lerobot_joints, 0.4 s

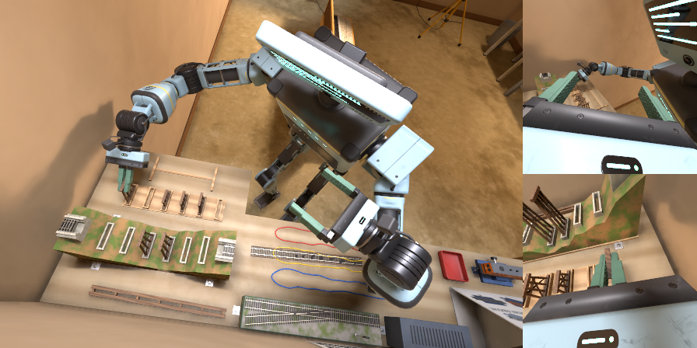R joints 89 48 -50 85 -98 48 -18, 703 -264 73, 63 53 -56, 64 -77 0, 7. L joints 87 40 -5 118 -60 71 -18, 421 163 392, 8 -99 -7, -99 -7 -8, 110. Torso joints 328. Base. Camera 694 196 837, -42 -25 -87, -72 68 15
{"right_j1.pos": 89.2, "right_j2.pos": 48.4, "right_j3.pos": -49.5, "right_j4.pos": 85.0, "right_j5.pos": -97.8, "right_j6.pos": 47.6, "right_j7.pos": -17.7, "right_grip.pos": 7, "left_j1.pos": 87.2, "left_j2.pos": 40.3, "left_j3.pos": -4.9, "left_j4.pos": 118.2, "left_j5.pos": -60.2, "left_j6.pos": 71.4, "left_j7.pos": -18.0, "left_grip.pos": 100, "t1.pos": 327.7, "forward.pos": 0.0, "left.pos": 0.0, "turn_left.pos": 0.0}

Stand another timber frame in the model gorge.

{"right_j1.pos": 91.4, "right_j2.pos": 48.9, "right_j3.pos": -49.3, "right_j4.pos": 87.3, "right_j5.pos": -98.7, "right_j6.pos": 49.9, "right_j7.pos": -14.3, "right_grip.pos": 0, "left_j1.pos": 87.2, "left_j2.pos": 40.3, "left_j3.pos": -4.9, "left_j4.pos": 118.3, "left_j5.pos": -60.2, "left_j6.pos": 71.4, "left_j7.pos": -18.0, "left_grip.pos": 100, "t1.pos": 327.7, "forward.pos": -0.2, "left.pos": 0.2, "turn_left.pos": 0.0}
